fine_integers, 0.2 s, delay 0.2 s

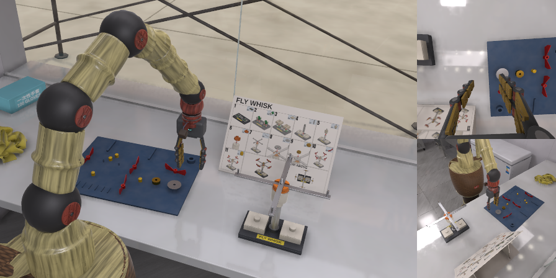R 614 -95 149, 0 -1 -100, -11 99 -1, 64. Base. Camera -560 -587 1094, 78 29 -55, 37 -93 4
61424,-9515,14912,-1663,31366,-120,6433,0,0,0

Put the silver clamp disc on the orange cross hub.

61750,-3223,8715,-1847,31308,-25,6433,-2,-10,1
